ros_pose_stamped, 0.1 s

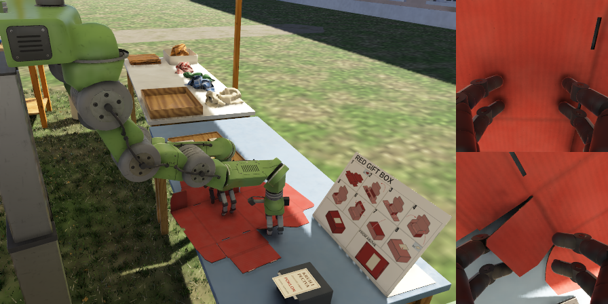R 633 -169 27, 15 8 -98, 50 85 15, 45, tips 19 -31 131, 18 30 131, -18 31 131, -18 -30 130. L 533 40 18, 1 0 -100, 0 100 0, 73, tips 18 44 146, 18 -44 147, -18 -44 147, -18 44 146. Base. Camera -62 -989 848, 46 77 -45, 87 -50 3
right_pose: {position: {x: 0.6326, y: -0.1692, z: 0.0267}, orientation: {x: 0.264, y: 0.961, z: 0.061, w: 0.062}}
right_gripper: {position: 0.0448}
right_thumb: {thumb_x: 0.0186, thumb_y: -0.0308, thumb_z: 0.1307}
right_index: {index_x: 0.0184, index_y: 0.0301, index_z: 0.1310}
right_middle: {middle_x: -0.0184, middle_y: 0.0308, middle_z: 0.1307}
right_ring: {ring_x: -0.0184, ring_y: -0.0303, ring_z: 0.1303}
left_pose: {position: {x: 0.5327, y: 0.0395, z: 0.0176}, orientation: {x: 0.002, y: 1.000, z: -0.002, w: 0.003}}
left_gripper: {position: 0.0725}
left_thumb: {thumb_x: 0.0180, thumb_y: 0.0443, thumb_z: 0.1463}
left_index: {index_x: 0.0184, index_y: -0.0442, index_z: 0.1467}
left_middle: {middle_x: -0.0184, middle_y: -0.0444, middle_z: 0.1469}
left_ring: {ring_x: -0.0184, ring_y: 0.0442, ring_z: 0.1465}
base: {forward: 0.0000, left: 0.0000, turn_left: 0.000}

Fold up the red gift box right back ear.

right_pose: {position: {x: 0.6321, y: -0.1472, z: 0.0474}, orientation: {x: 0.235, y: 0.968, z: 0.066, w: 0.057}}
right_gripper: {position: 0.0439}
right_thumb: {thumb_x: 0.0186, thumb_y: -0.0304, thumb_z: 0.1305}
right_index: {index_x: 0.0184, index_y: 0.0300, index_z: 0.1311}
right_middle: {middle_x: -0.0184, middle_y: 0.0311, middle_z: 0.1303}
right_ring: {ring_x: -0.0184, ring_y: -0.0304, ring_z: 0.1302}
left_pose: {position: {x: 0.5302, y: 0.0412, z: 0.0085}, orientation: {x: 0.002, y: 1.000, z: 0.004, w: 0.000}}
left_gripper: {position: 0.0752}
left_thumb: {thumb_x: 0.0180, thumb_y: 0.0444, thumb_z: 0.1462}
left_index: {index_x: 0.0184, index_y: -0.0463, index_z: 0.1472}
left_middle: {middle_x: -0.0184, middle_y: -0.0437, middle_z: 0.1473}
left_ring: {ring_x: -0.0184, ring_y: 0.0444, ring_z: 0.1473}
